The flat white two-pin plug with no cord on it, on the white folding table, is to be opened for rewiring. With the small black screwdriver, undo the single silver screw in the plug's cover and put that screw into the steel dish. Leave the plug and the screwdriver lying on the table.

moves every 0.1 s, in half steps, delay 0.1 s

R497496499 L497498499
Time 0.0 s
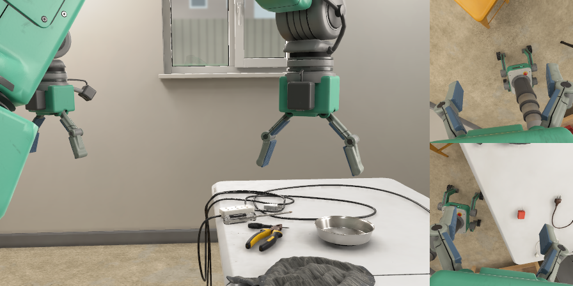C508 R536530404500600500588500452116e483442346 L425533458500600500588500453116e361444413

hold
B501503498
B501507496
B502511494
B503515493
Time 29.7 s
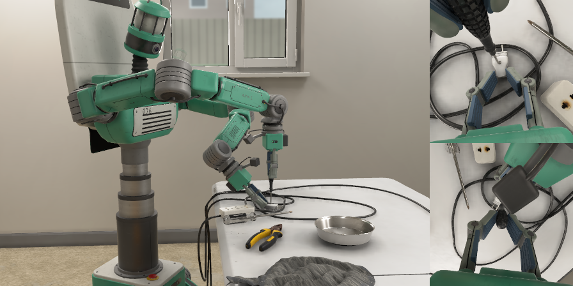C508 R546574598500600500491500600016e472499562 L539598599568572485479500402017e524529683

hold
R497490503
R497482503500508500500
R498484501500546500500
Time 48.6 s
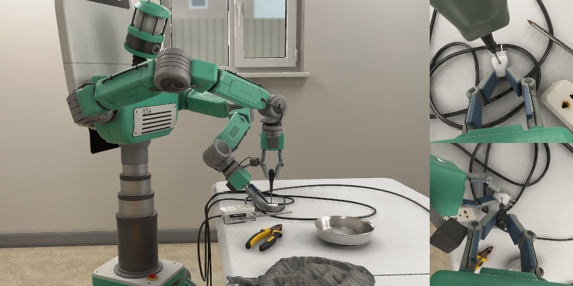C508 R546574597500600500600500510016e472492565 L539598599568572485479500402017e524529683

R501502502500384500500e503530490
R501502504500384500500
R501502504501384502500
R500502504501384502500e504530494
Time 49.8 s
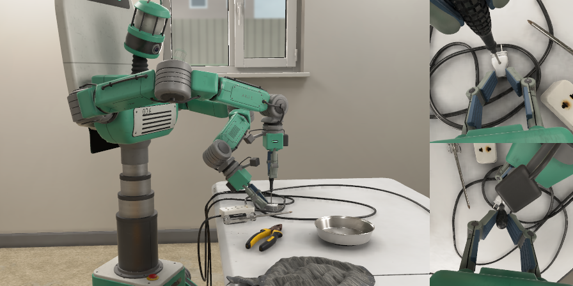C508 R546574597500600499492501600016e472499562 L539598599568572485479500402017e524529683

R497492499500588500500e502494506
R497494499500608500500e502494506
R497496499500612500500
R498496501500612500500
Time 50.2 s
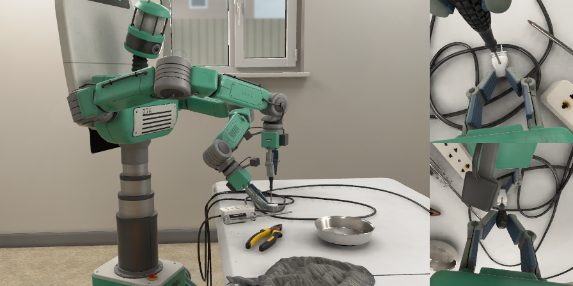C508 R546573597500600500553500585016e471497562 L539598599568572485479500402017e524529683

R496496501500612500500e501488508
R496496501500614500500
R494498500500614500500e502488510
R494496502500612500500
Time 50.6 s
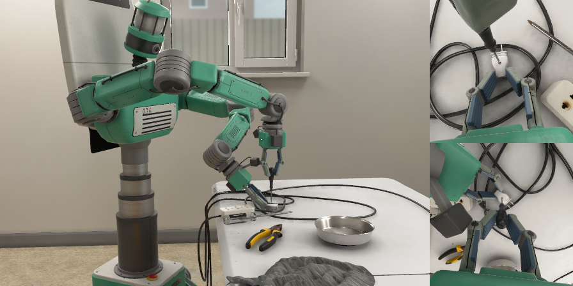C508 R546573596500600501598500518016e471493564 L539598599568572486479500402017e524529683

R495496504498612501500e503488514
R498494505498614501500
R498498505500614500500
R497496503500612500500
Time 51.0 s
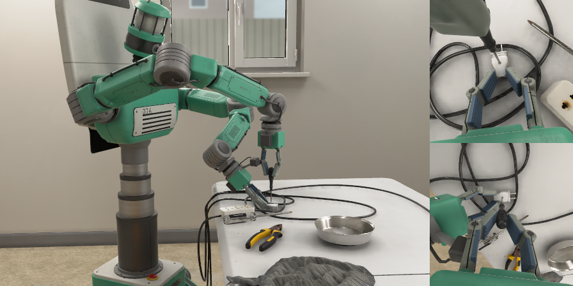C508 R545573597500600500579500439016e471488567 L539598599568572485479500402017e524529683

R496496506500612500500e504484522
R498496505500612500500
R498498505500612500500
R500496504498614501500e506488528
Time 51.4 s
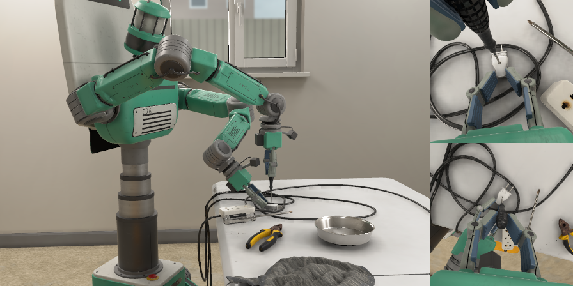C508 R545573597500600501509501400016e471483572 L539598599568572485479500402017e524529683

R500496506498614501500
R502496506500612500500
R502496506500612500500
R501496504500612500500e507490534
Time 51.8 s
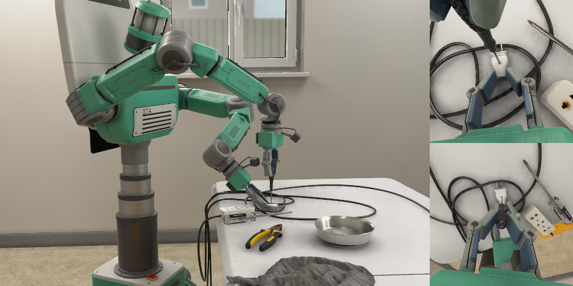C508 R545573598500600500432500427016e472478579 L539598599568572485479500402017e524529683

R501496502499612498500
R501496502499612498500
R501496502500612500500e508496538
R503496501500612500500
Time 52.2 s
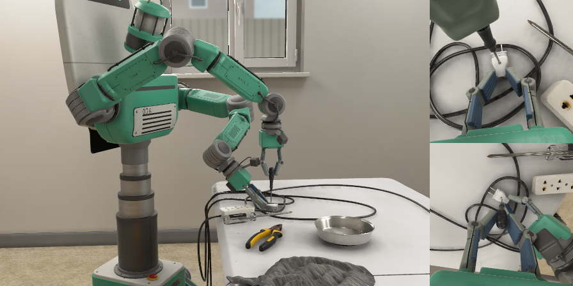C508 R545573598500600500400500501016e473474587 L539598599568572485479500402017e524529683

R502498499500614500500
R500498500498614501500e508502538
R501498502498604501500
R501504502500566500500
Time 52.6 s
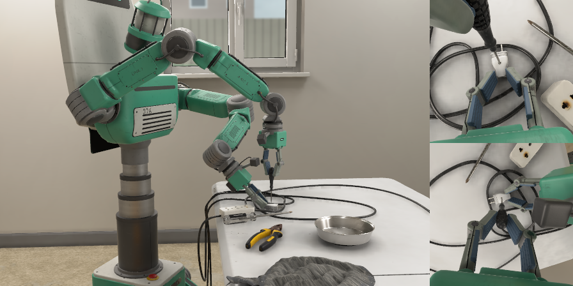C508 R546573598500600500434500575016e474473596 L539598599568572485479500402017e524529683

R499510503500516500500
R496508501500458500500
R495502504500412500500
R495502504500390500500e502516454
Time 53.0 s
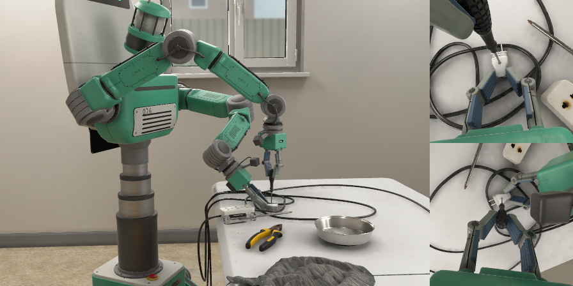C508 R546574598500600500432500573016e475473597 L539598599568572485479500402017e524529683

R495502504500384500500
R494502502501384502500
R494502502501384502500
R494502500501384502500e499528449
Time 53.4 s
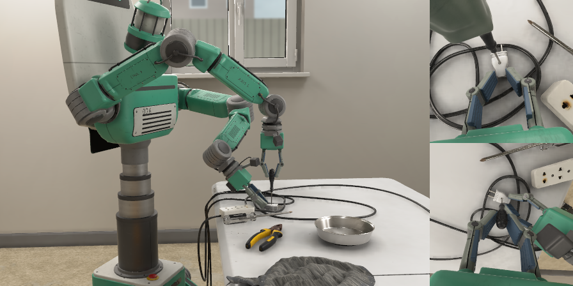C508 R546574598500600499400500500016e474475589 L539598599568572485479500402017e524529683

R494502500501384502500
R494502500501384502500
R494502500501384502500 L499496503
R496502500501384502500e501534459
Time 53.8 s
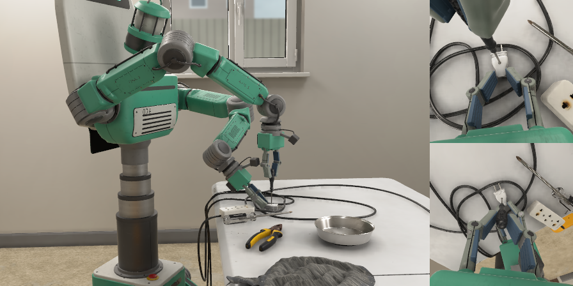C508 R545574598501600499433500425016e473478581 L539598599568572485479500402017e524529683

R495502498501384502500
R497502497501386502500
R497502497500386500500e502536467
R497502499500384500500
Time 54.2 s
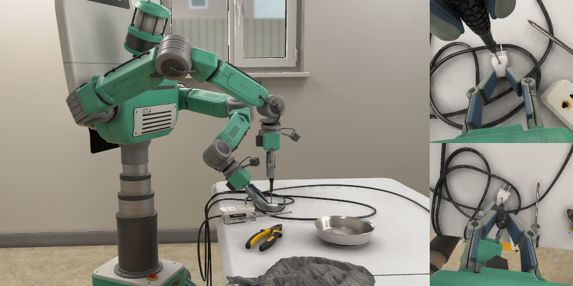C508 R545574597500600500510500401016e472482573 L539598599568572485479500402017e524529683

R497502499500384500500
R499502498498384501500
R500502500498384501500e505538479
R500502500500384500500
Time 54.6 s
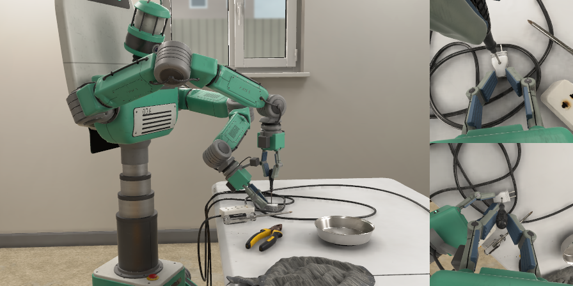C508 R545574597500600500581500441016e471487568 L539598599568572485479500402017e524529683

R502502499500384500500
R502502499500384500500
R501502502500386500500e504534488
R501502502500386500500
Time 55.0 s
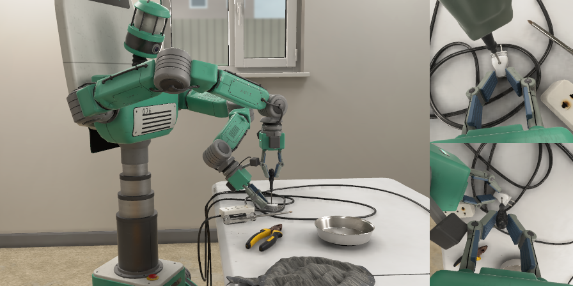C508 R546574597500600500598500520016e471492565 L539598599568572485479500402017e524529683

R501502502500384500500
R501502504500384500500e506530493
R501502504500384500500
R500502504500384500500
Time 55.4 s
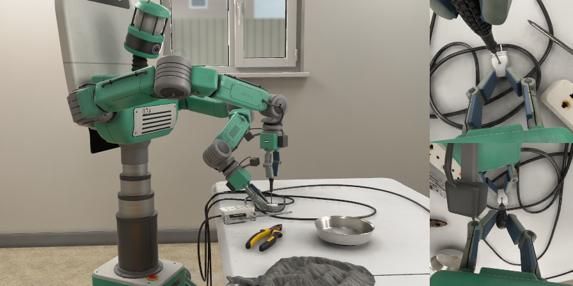C508 R546574597500600500551500586016e472497563 L539598599568572485479500402017e524529683

R500502504500392500500e505526496
R500502504500430500500
hold
R498502501500494500500
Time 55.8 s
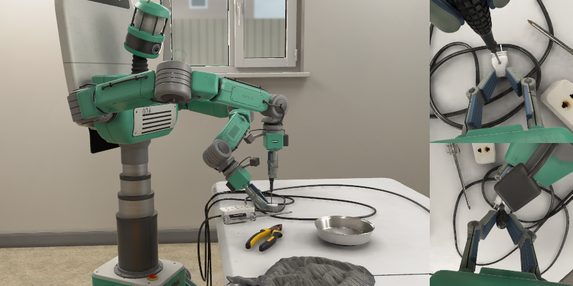C508 R546574597500600500492500600016e472500562 L539598599568572486479500402017e524529683

hold
hold
R498494501
R498488501500506500500
R498488501500546500500
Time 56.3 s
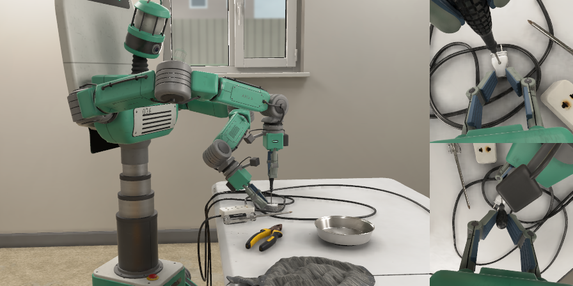C508 R546574597500600500492500600016e472500562 L539598599568572486479500402017e524529683

R498492501500588500500e503492507
R498494501500608500500e503492507
R497496499500612500500
R496496500500612500500e501488508
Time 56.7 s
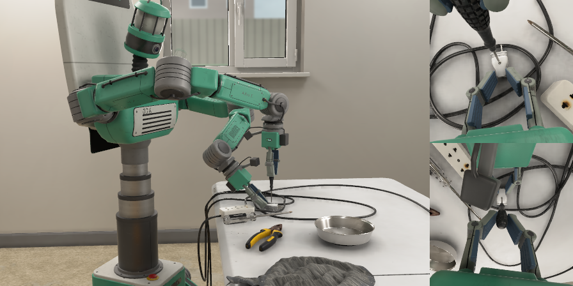C508 R546573597500600500553500585016e472497562 L539598599568572485479500402017e524529683

R494496502498612501500
R496496501498612501500e502490510
R496496501500614500500
R494496502500614500500
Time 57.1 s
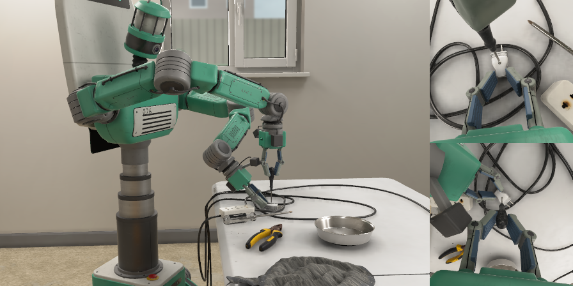C508 R546573597499600500598501519016e471493564 L539598599568572485479500402017e524529683

R495496504500612500500e501484514
R495496504498612501500
R497496503498614501500
R498496505499614498500e505484517
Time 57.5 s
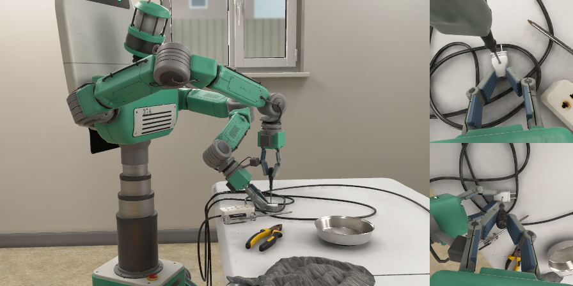C508 R545573597500600500580501439016e471488567 L539598599568572485479500402017e524529683

R496496506500612500500
R498496505500612500500
R500496504500612500500e506486528
R500496506500612500500
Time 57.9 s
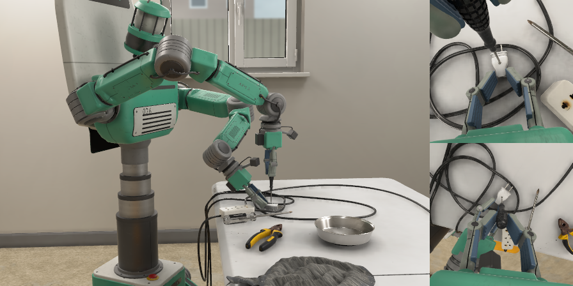C508 R545573597500600500509500400016e471483571 L539598599568572486479500402017e524529683

R500498504500614500500
R500496504500614500500e508488531
R500496506500612500500
R501496504500612500500
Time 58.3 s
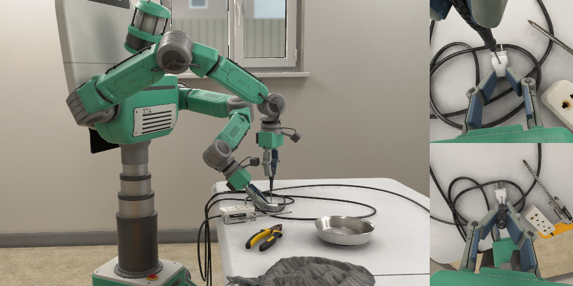C508 R545573598500600501432501427016e472478578 L539598599568572486479500402017e524529683

R501496504498612501500e508492538
R501496504498612501500
R501498502500612500500
R503496501499614498500e507496536
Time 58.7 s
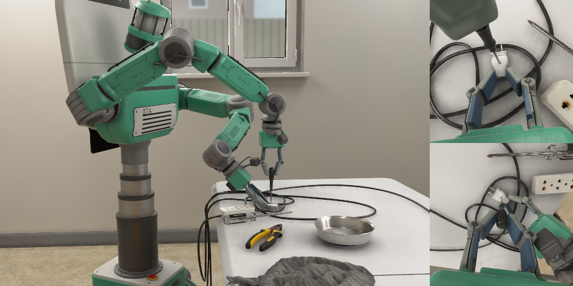C508 R546573598500600500400500501016e473475586 L539598599568572486479500402017e524529683

R503496501499612498500
R500496500500612500500
R500498500500604500500
R500504500500566500500
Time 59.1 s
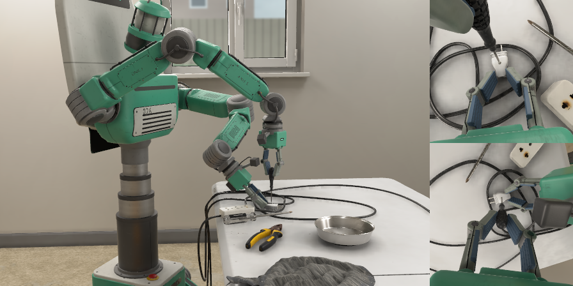C508 R546573598500600500433500575016e474472595 L539598599568572486479500402017e524529683

R499512503500518500500
R497508503500458500500
R495502504500410500500e502516461
R494502502500390500500
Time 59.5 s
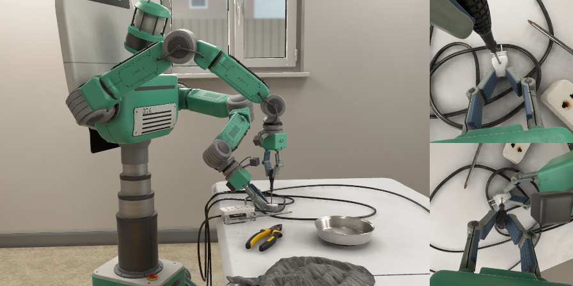C508 R546574598500600500432500573016e475473597 L539598599568572485479500402017e524529683

R494502502500386500500
R494502502500384500500e503522452
R494502502499384503500
R494502500501384502500
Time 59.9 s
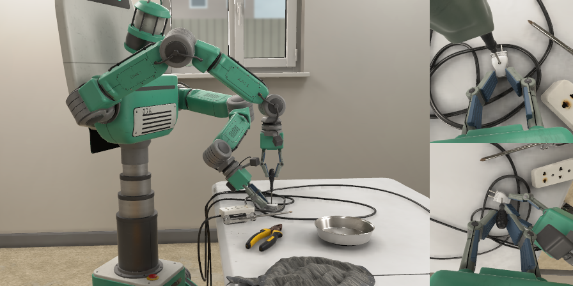C508 R546574598501600499400501499016e473475588 L539598599568572485479500402017e524529683

R494502500501384502500e501530452
R494502500500384500500
R495502498500384500500
R495502498501384502500
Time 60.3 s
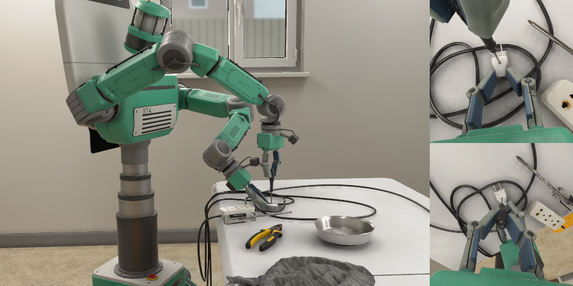C508 R545574598501600500433501425016e472478580 L539598599568572485479500402017e524529683

R497502497499384503500e503538464
R497502499498384501500
R497502497500384500500
R497502497500386500500
